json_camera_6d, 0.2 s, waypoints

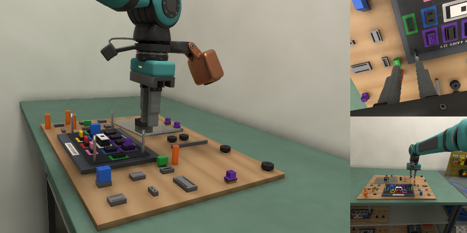R -54 4 602, -6 97 23, -51 -23 83, 23. Camera 256, 5 -97 -23
{"arm": {"position": [-0.054, 0.004, 0.602], "rotation": [-0.857, 0.068, -0.510, -0.511, -0.232, 0.827], "gripper": 0.023}}

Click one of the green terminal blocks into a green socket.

{"arm": {"position": [-0.024, 0.056, 0.596], "rotation": [-0.855, 0.079, -0.512, -0.516, -0.223, 0.827], "gripper": 0.023}}
